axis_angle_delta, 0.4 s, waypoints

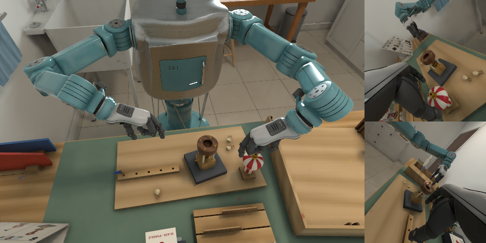R 546 -168 157, 7 22 -97, 28 93 23, 51, tips 15 2 124, 15 91 125, 7 44 74. L 645 134 145, 0 0 -100, -1 100 0, 50, tips 15 -2 124, 16 -91 125, 6 -44 74. Base. Camera 942 -124 668, -64 10 -76, 16 99 -1

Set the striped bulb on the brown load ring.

right position: -0.2 -1.2 -2.3; rotation: 0.48 -0.12 -0.87 3.9; thumb: 0.0 0.0 0.0; index: 0.0 0.1 0.0; middle: 0.0 0.0 0.0
left position: 0.0 0.0 0.0; gripper: 5.0; thumb: 0.0 0.0 0.0; index: 0.0 0.0 0.0; middle: 0.0 0.0 0.0
base: 0.0 0.0 0.0
